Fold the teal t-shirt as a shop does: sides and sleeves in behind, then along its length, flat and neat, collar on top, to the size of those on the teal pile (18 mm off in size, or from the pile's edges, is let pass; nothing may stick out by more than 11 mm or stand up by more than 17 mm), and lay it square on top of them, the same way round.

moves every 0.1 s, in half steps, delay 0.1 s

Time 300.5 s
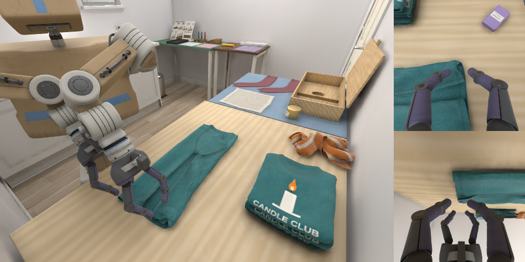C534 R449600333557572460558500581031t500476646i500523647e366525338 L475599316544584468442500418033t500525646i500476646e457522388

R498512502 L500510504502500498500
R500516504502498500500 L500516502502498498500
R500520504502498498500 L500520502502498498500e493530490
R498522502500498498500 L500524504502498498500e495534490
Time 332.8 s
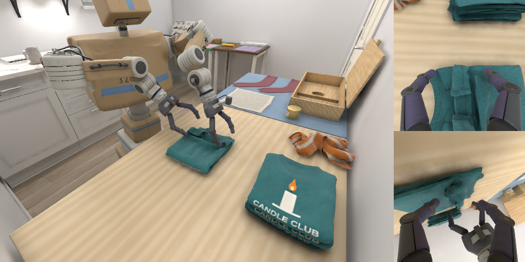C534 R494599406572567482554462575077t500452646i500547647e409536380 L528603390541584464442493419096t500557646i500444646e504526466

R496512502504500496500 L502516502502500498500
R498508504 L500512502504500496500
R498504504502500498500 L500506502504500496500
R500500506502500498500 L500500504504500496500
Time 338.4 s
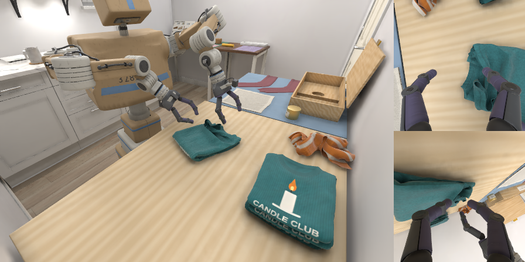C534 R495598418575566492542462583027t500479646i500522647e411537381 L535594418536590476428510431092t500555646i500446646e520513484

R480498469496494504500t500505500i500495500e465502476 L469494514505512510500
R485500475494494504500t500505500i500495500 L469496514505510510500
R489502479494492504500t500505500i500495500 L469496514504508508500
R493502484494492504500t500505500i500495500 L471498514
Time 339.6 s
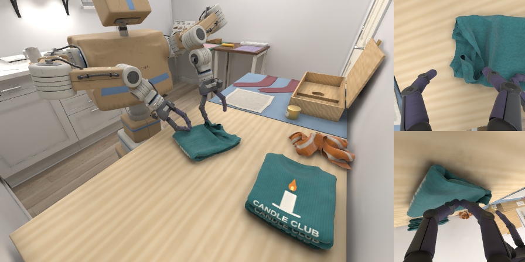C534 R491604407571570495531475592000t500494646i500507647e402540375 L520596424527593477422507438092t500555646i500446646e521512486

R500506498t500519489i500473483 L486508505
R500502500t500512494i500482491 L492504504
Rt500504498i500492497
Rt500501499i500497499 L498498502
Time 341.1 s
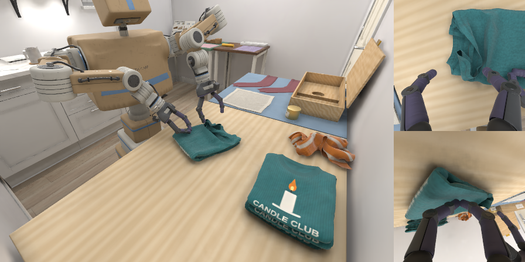C534 R492606407571570495530477592000t500494646i500507646e402541375 L518598424527594477422507438092t500555646i500446646e520512485

R498500502
R498502502
R498502502
hold
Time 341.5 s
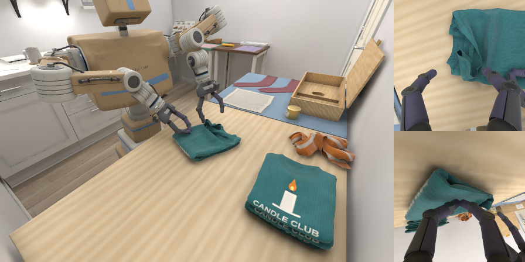C534 R491606407571570495530477592000t500494645i500507646e402542375 L518598424527594477422507438092t500555646i500446646e520512485

R498500502t500511494i500483491
R498500502t500521488i500470481
R498502502t500525484i500464475
hold
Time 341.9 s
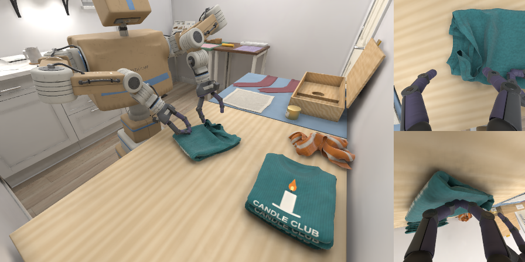C534 R491607407571570495530477592000t500496645i500506645e402543375 L518598424527594477422507438092t500555646i500446646e520512485

R500500502t500524485
R500500502
Rt500524485
R498500502t500525485i500464475
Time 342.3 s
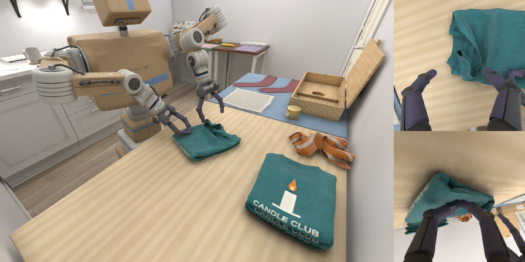C534 R491608407571570495530477592000t500496644i500506645e402543375 L518598424527594477422507438092t500555646i500446646e520512485

R498500502
hold
hold
hold
hold
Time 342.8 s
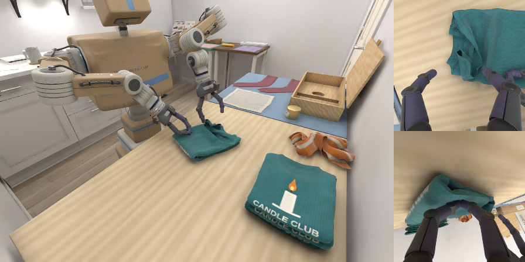C534 R491608407571570495530477592000t500497645i500506646e402543375 L518598424527594477422507438092t500555646i500446646e520512485

R500500502
hold
R498500502
R498500502
R498502502
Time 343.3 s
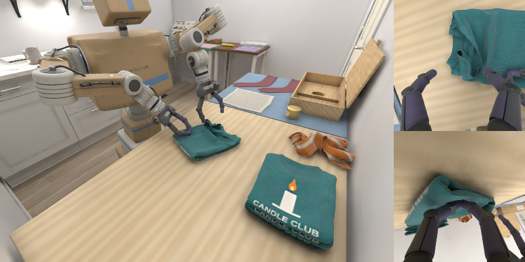C534 R491609407571570495530477592000t500497645i500506646e402544375 L518598424527594477422507438092t500555646i500446646e520512485

hold
R498500502
R498500500
R498502500
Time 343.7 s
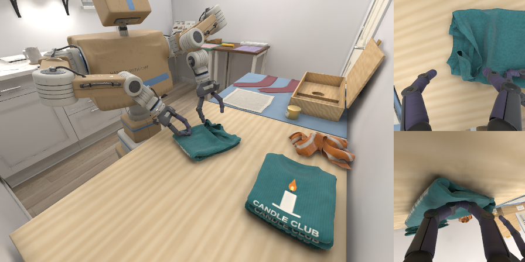C534 R491610407571570495530477592000t500497645i500506646e402544375 L518598424527594477422507438092t500555646i500446646e520512485

hold
R500500502
R500500502
hold
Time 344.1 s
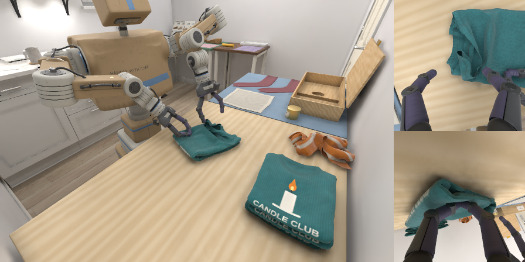C534 R491610407571570495530477592000t500497645i500506646e402545375 L518598424527594477422507438092t500555646i500446646e520512485

R498500502
hold
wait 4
L496500502500502502500
L494504500
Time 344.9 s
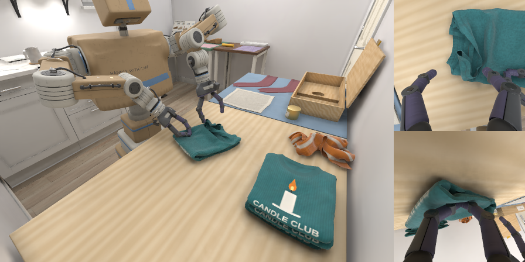C534 R491610407571570495530477592000t500497645i500507646e402545375 L518598424526594477422507438092t500555646i500446646e521513485

R500500502 L494512500498502502500
L492518500498502504500
R498500502 L494518502
L496516504498500502500
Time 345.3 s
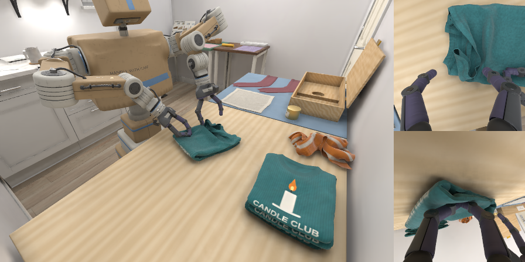C534 R491610407571570495530477592000t500497645i500507646e402545375 L517602424524594476421504439092t500555646i500446646e522515485

L496512504498500502500
L498508504
L502502506
L506498508502500498500
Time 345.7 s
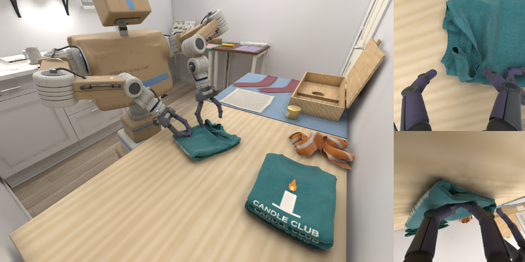C534 R491611407571570495530477592000t500497645i500507646e402545375 L516604425523594475421503439092t500555646i500446646e523516485

L509494511504498494500
L511494513504498492500
L513492513504498492500
L515492515504496492500
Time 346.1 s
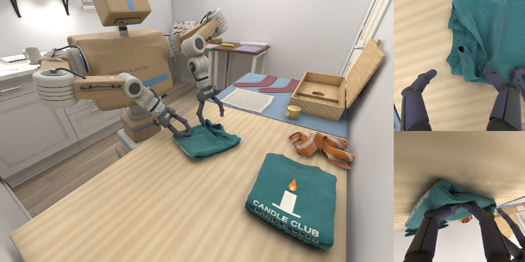C534 R491611407571570495530477592000t500497645i500507646e402545375 L519603427527594478422509439092t500555646i500446646e522515485

L515494513506496492500
L513496513506496494500
L513496513504496494500e488492493
L513496513504498492500e484488493
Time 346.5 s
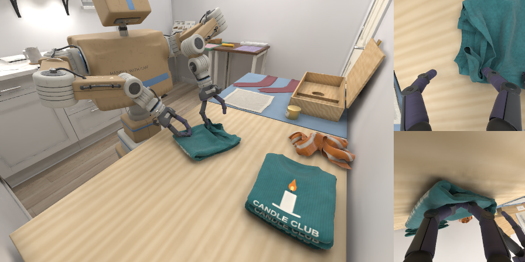C534 R491611407571570495530477592000t500497645i500507646e402545375 L523603429532593483424515437092t500555646i500446646e521514484

L511496513506498492500e483488491
L511496513506496492500e485492489
L511496511504496492500e487496489
L513498513505496490500
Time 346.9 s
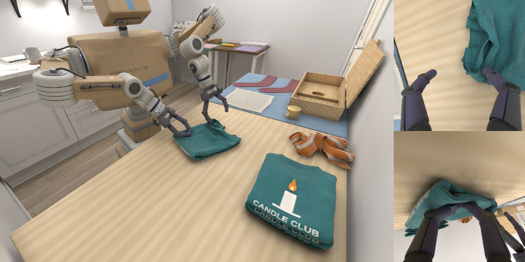C534 R491610407571570495530477592000t500497645i500507646e402545375 L526602432538592487426521436092t500555646i500446646e518512483

L513498513506496492500
L513498513506496492500
L513500513506498492500
L513502513504496492500
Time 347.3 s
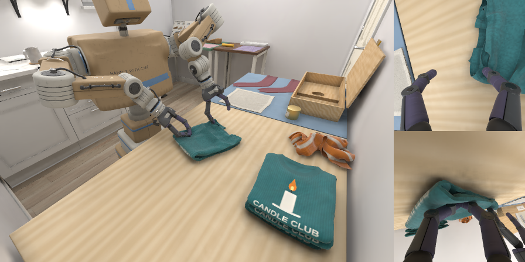C534 R491611407571570495530477592000t500497645i500507646e402545374 L529603434543590492429528435092t500555646i500446646e516512481

L513502513504496492500
L513502511504498492500e487502487
L513502511504498494500e487496491
L513500513504498496500e490494495
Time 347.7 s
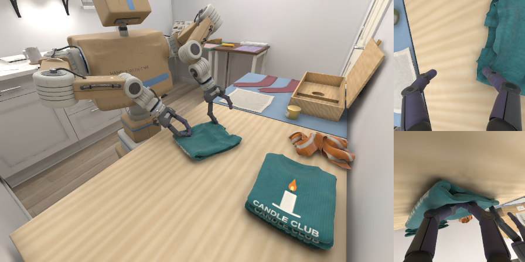C534 R491611407571570495530477592000t500497645i500507646e402545374 L532604436548588496432534435092t500555646i500446646e514512480

L515498513
L515496513500500498500
L513494511
L511494509
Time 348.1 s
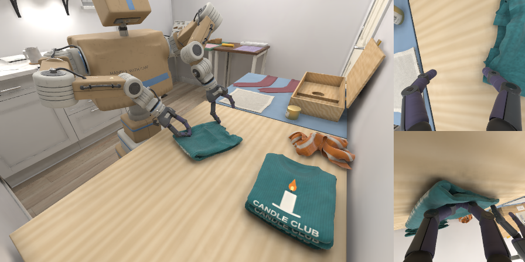C534 R491611407571570495530477592000t500497645i500507646e402545375 L535604438549587497433535435092t500555646i500446646e515511481

L508494506
L504494504
hold
hold
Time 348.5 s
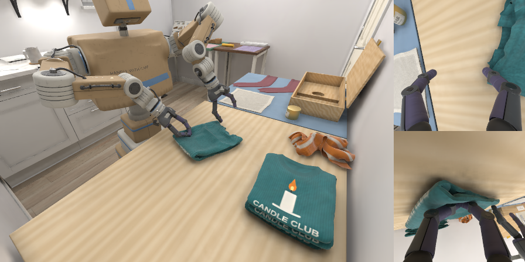C534 R491611407571570495530477592000t500497645i500507646e402545374 L537603439549587497433535435092t500555646i500446646e516510482

hold
R500498502 Lt500489500i500513500
R500496502 L500496502
R498492502 L500494502t500491500i500513500
R498486502 L500492502t500495500i500512500
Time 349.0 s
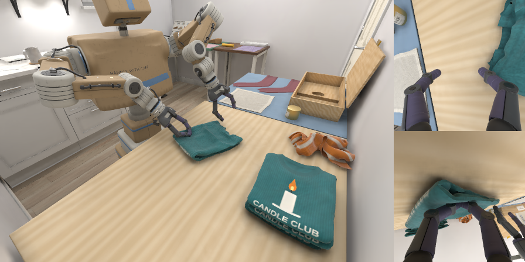C534 R491610407571570495530477592000t500497645i500507646e402545375 L537603439549587497433535435070t500544646i500458646e516510482

R500482502498498502500 L498490504498500500500t500496500i500512500
R500480502498494502500t500523486i500464476 L500488504496502500500t500495500i500512500
R498478504498490502500t500504499i500483493 L500486504492502502500t500489500i500505500
R498476504496486502500t500464509i500529508 L500486504490502501500t500488500i500505500
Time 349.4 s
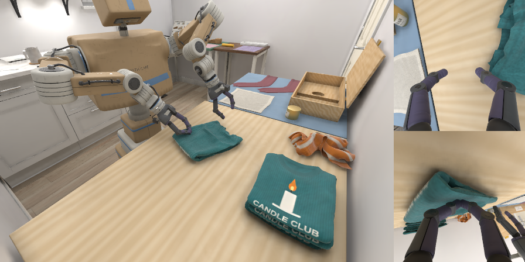C534 R491607407570571497527478594000t500496645i500506646e402542374 L537601439548587494432533434050t500537646i500471646e517508485

R498478502494482504500t500438504i500564502 L500486504488502501500t500496500i500501500
R498480502494478506500t500444500i500566499 L500488504484504501500t500494498i500514497
R498482502494474506500t500463493 L500488504484504503500t500496500i500502500
R498486504494472506500t500483494 L500488504484504503500t500490498i500512497
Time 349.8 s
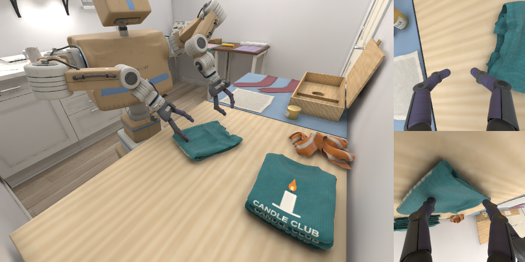C534 R491603408568574504513483598118t500434649i500568649e400539374 L537599440547587484430525433033t500528645i500478645e521507491

R498486506492472506500t500491497 L500486504484506503500t500499501i500496502
R496486506492474504500 L498488504484506501500i500495501
R495486510492472506500 L498488504484504501500t500503501
R495488510494472506500t500501500 L498488502484504503500
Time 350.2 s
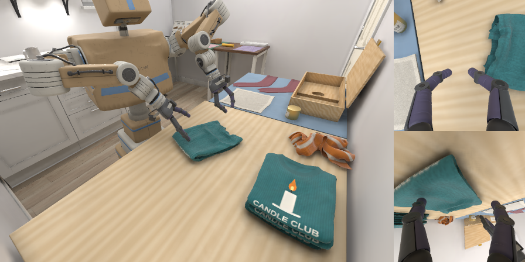C534 R490601409563576513493489599126t500425646i500573647e399536374 L537596440545585472428516433035t500526646i500475646e525506498

R495490510494472506500t500501500 L500488502484504503500e530518534
R493492512494472506500 L500490502484504503500e530522534
R495492512492474506500 L500490502484504501500e526518532
R495492512492474506500 L500488502484504501500
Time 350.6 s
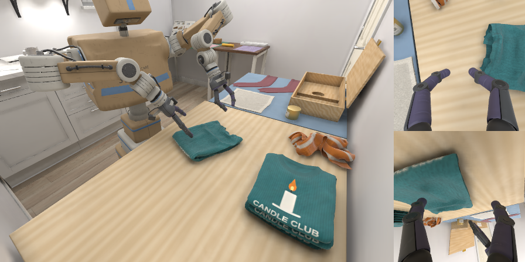C534 R490599411557580521474493596126t500426646i500574647e401533375 L538595439543582461426507434036t500527646i500474646e531508505

R493494512492472506500 L498488500484504501500
R493494512492472506500 L498490498484506503500
R495494512494472506500e517480515 L498490498484506503500
R495496512494472506500 L498490498484504501500
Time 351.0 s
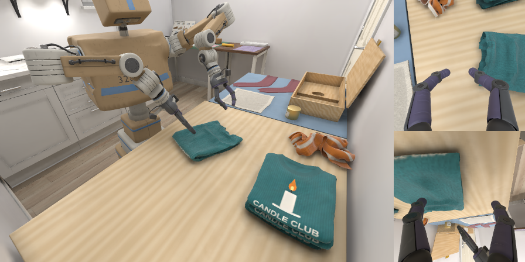C534 R489599414548583527455497589126t500426646i500574647e403530377 L538593439540577450423498436036t500527646i500474646e535511513

R493496512492474506500 L498490496484504501500
R491496511492474506500 L500490496484504501500
R493494512492472506500 L500490496484504503500
R493494514492472506500 L498490496484504503500
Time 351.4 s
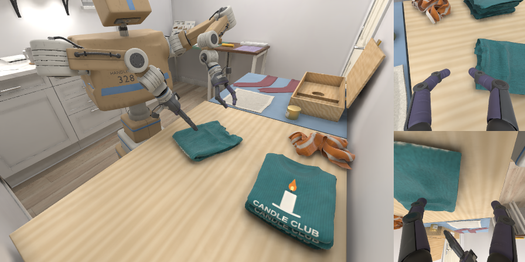C534 R488598416539587531438500579126t500426646i500574647e407526381 L538591438537571441422490439036t500527646i500474646e538514519

R493496514494474506500 L498490494484506501500
R493496514494474506500 L498490494482506501500
R493496514492472506500 L498490494484504501500
R491496515492472506500 L498490494484504503500
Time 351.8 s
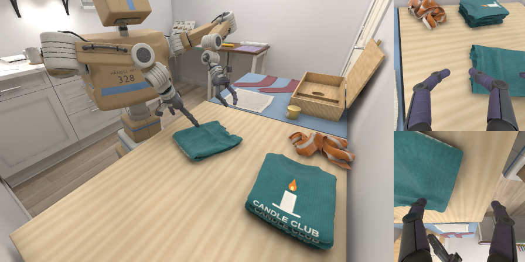C534 R487598419529590533424501565126t500426646i500574647e412523385 L538589436534564432420482443036t500527646i500474646e541520526

R491496513492474506500 L498492492484506503500
R491498513492474506500 L498492492482504501500
R491498513494474506500 L498492492484504501500
R491496513494474504500 L498492492486504501500
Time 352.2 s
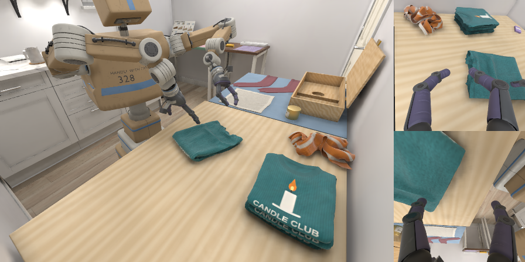C534 R485598422519593533413500549126t500426646i500574647e416520391 L539588434531557424419475448036t500527646i500474646e543527533

R493496512494478504500 L498492494488504501500
R495496510496484504500 L498492496490504501500
R496498506498490502500 L496494498492502502500
R496498504498494500500
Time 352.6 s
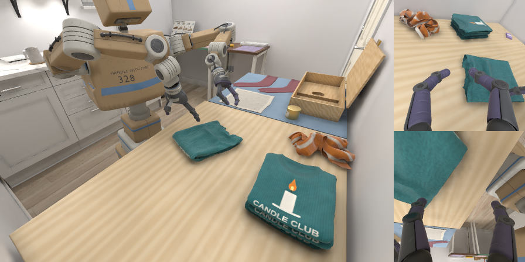C534 R484598424513594532407500538126t500426646i500574647e419518396 L539587433529551419418470452036t500527646i500474646e544532537

R496498502498496500500 L496496500
hold
R496498500
hold
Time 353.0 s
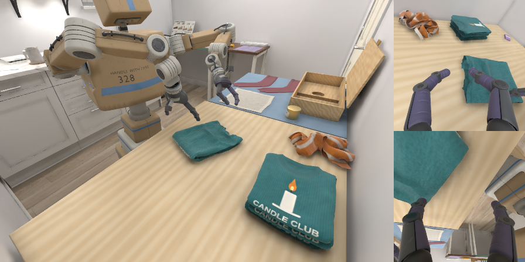C534 R484598424512594531407500536126t500426646i500574647e420518396 L539587433529551419418470452036t500527646i500474646e544532538

hold
hold
L496496500
R496498500 L494496498
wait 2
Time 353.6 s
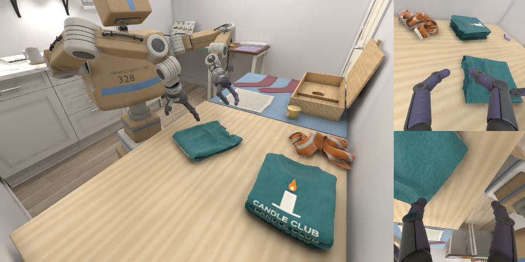C534 R484598424512594531407500536126t500426646i500574647e419518396 L538587432529551419418470452036t500527646i500474646e544532537

L498496502498500500500
hold
B502499502
B508495508
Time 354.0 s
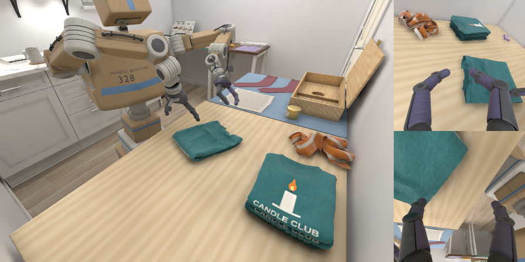C534 R484598424512594531407500536126t500426646i500574647e420518396 L539587433529550418418469452036t500527646i500474646e544532538

B517490516
B526484524
L498498496 B533480531
B538477536
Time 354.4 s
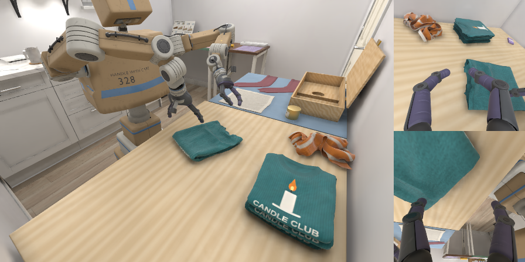C534 R490598417510594532405500530126t500426646i500574647e428518385 L544587429534550421421469447036t500527646i500474646e543532534

R496496502 B541476538
B543475540
B540477537
B537478534
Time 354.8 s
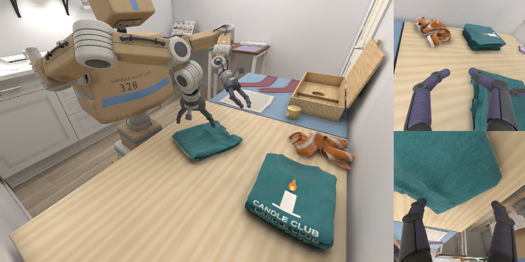C534 R502598406506594533402500519126t500426646i500574647e443518368 L554587425543550425428469438036t500527646i500474646e541532529

B531482529
B524486522
B514491513
hold
